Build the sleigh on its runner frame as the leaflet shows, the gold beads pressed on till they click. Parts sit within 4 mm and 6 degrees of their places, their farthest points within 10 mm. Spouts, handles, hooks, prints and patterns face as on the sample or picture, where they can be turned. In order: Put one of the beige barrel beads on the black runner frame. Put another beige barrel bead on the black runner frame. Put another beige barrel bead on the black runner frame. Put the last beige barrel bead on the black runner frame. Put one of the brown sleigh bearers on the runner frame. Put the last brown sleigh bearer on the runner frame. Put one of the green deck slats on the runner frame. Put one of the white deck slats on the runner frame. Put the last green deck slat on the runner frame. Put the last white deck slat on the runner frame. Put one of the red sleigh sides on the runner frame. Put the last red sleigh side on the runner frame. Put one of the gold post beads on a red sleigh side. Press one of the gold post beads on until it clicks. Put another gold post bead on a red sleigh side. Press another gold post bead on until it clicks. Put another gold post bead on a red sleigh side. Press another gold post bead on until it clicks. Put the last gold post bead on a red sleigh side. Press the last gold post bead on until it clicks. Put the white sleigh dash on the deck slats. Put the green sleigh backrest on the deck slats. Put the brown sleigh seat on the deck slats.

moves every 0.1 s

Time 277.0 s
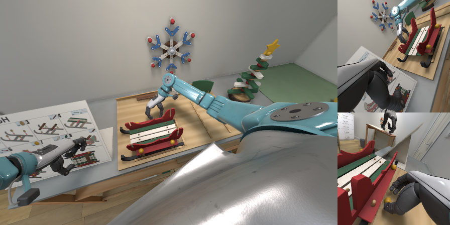C552 R481633346507595470402500479035t515522624i524572625m506572625e553587321 L417605280500600500481500402027t516482607i516424608m506457574e376553193 E465552

R499512501
R499512500t500503500i500498500m500497500
R500510500i500499500m500499500
R501508500t500506499i500497500m500497499
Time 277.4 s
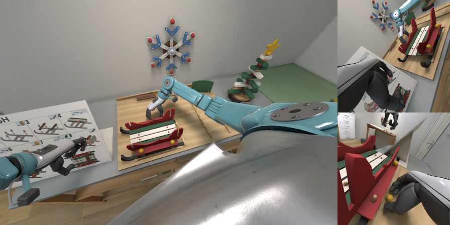C552 R481637346507595470402500478032t515523624i524571625m506570625e551587320 L417605280500600500481500402027t516482607i516424608m506457574e376553193 E465552

R500504500t500502500i500497500m500498500
Rt500503500i500499500m500498500
Rt500499500i500499500
R500500500t500504500i500495500m500495500
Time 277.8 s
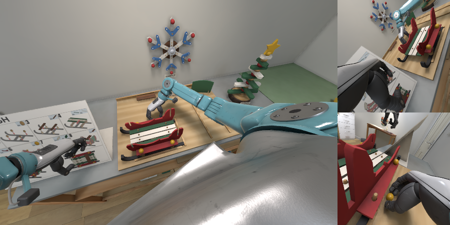C552 R481639346507595470402500478026t516527624i524568625m506568625e551588320 L417605280500600500481500402027t516482607i516424608m506457574e376553193 E465552

hold
Ri500495500m500495500
Rt499504500i500495500m500495500
hold
